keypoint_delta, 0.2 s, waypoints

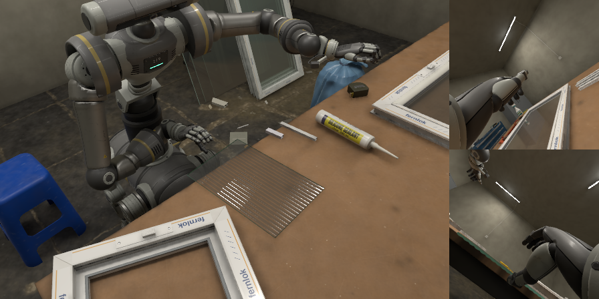R -106 786 925, 67 38 -64, 27 -92 -27, 62, tips 13 2 105, 18 77 105, 3 77 105, -10 77 102, -23 79 90. L 418 573 1009, 68 67 -30, -61 74 28, 0, tips 54 -80 67, 19 -67 88, 4 -71 93, -11 -66 89, -27 -58 77. Camera 1621, -4 66 75, 100 6 0

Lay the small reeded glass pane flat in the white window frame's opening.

R497538503515461485496491503t500511500i500489500m500489500r500489500l500491501 L500500500t500499500i500500500m500500500r500500500l500500500
